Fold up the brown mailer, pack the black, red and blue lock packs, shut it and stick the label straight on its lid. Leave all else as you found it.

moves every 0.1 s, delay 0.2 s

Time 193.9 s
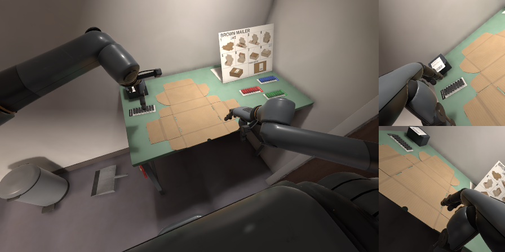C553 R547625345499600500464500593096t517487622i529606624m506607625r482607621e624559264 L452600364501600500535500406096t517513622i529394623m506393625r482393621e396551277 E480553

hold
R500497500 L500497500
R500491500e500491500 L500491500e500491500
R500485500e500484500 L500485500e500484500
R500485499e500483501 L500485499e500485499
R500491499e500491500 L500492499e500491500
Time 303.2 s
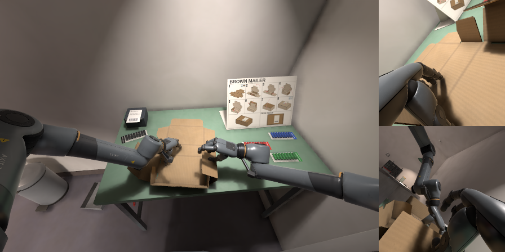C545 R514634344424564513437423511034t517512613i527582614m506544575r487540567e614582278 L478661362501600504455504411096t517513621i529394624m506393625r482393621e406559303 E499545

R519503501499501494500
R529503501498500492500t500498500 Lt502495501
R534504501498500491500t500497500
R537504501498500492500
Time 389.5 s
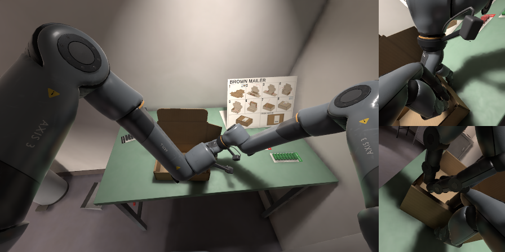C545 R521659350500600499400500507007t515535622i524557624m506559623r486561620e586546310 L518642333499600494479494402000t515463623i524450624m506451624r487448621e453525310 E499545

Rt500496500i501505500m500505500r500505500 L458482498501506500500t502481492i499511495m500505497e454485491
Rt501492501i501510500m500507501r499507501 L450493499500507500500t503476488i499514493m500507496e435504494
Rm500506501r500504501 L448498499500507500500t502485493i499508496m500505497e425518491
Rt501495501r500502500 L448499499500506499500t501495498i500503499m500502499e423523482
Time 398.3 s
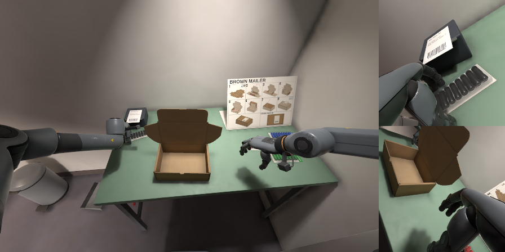C545 R562627334500600500441500581068t517505623i527589625m506589624r484589621e622528259 L412662392499600503540503409065t517494623i527412625m506413624r484413621e399563296 E499545

L500500500t500497500
Lt500497499i499505500m500505500r500505500
Lt500496500i500505500m500505500r500505500
Lt500496500i500505500m500505500r500505500
Lt500495500i500505500m500505500r500505500
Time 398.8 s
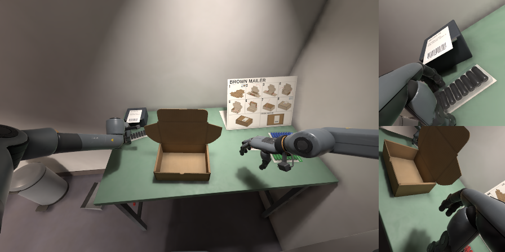C545 R562627334500600500441500581068t517505623i527589625m506589624r484589621e622528259 L412662392499600503540503409057t517491624i527417625m506417624r484417621e399563296 E499545

Li500505500m500505500r500505500
Lt500501500i500505500m500505500r500505500
Lt500494500i500503500m500501500r500504500
Lt501484498i500506499m500502499
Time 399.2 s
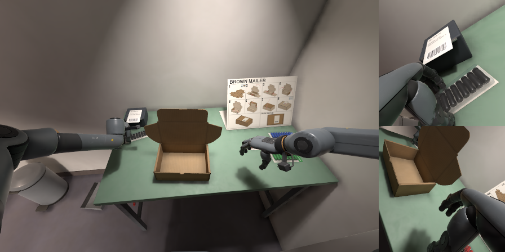C545 R562627334500600500441500581068t517505623i527589625m506589624r484589621e622528259 L412662392499600503540503409048t517488624i526423625m506423625r485423621e399563296 E499545

Lt502474496i499510498m500504499
Li499512498
Lt502475495i499515497m500509498r500503500
Lm500510498r500504500
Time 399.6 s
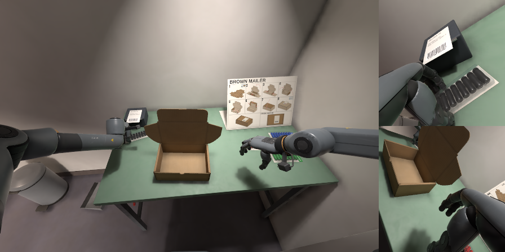C545 R562627334500600500441500581068t517505623i527589625m506589624r484589621e622528259 L412662392499600503540503409046t516486623i526423625m506423625r485427621e399563296 E499545

Lt503476495
Lr500501500
hold
L501498498
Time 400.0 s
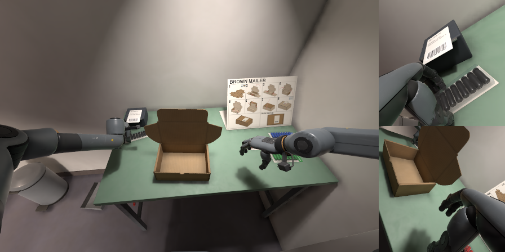C545 R562627334500600500441500581068t517505623i527589625m506589624r484589621e622528259 L412662392499600503540503409045t516485623i526423625m506423625r485429621e399563296 E499545

L503494494e496492498
L505489489e492487495
L507486484e489486492
L509475477e483479485
L511460470e479468478
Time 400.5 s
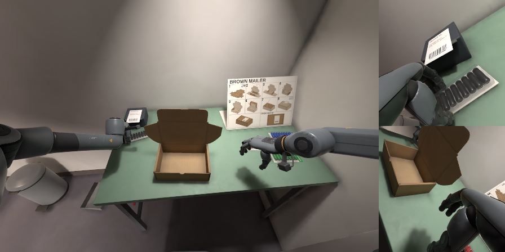C545 R562626334500600500441500581068t517505623i527589625m506589624r484589621e622528259 L413659389498600503540503409045t516485623i526423625m506423625r485429621e397560295 E499545

L510457460500503500500e475467470
L507464450499506500500e473471461
L503474443499509499500e473477453
L500484439499512499500e476483449
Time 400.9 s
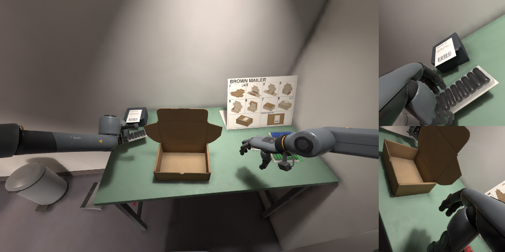C545 R562626334500600500441500581068t517505623i527589625m506589624r484589621e622528259 L418644376498600504539504408045t516485623i526423625m506423625r485429621e388548285 E499545

L512489446499512500500
L533493459499511500500
L550497476498510500500
L560500492498508500500
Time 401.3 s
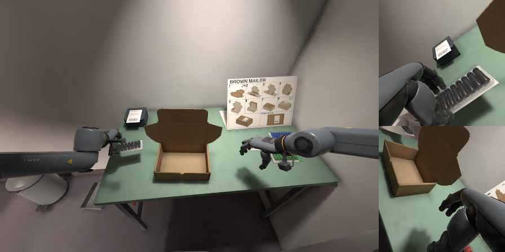C545 R562626334500600500441500581068t517505623i527589625m506589624r484589621e622528260 L421635352499600505524505403045t516485623i526423625m506423625r485429621e379540266 E499545

L564501501499506500500t504476495e517507541
L564501502500506499500e523507544
L563500501500506499500e527509543
L563499500500506500500e533510543
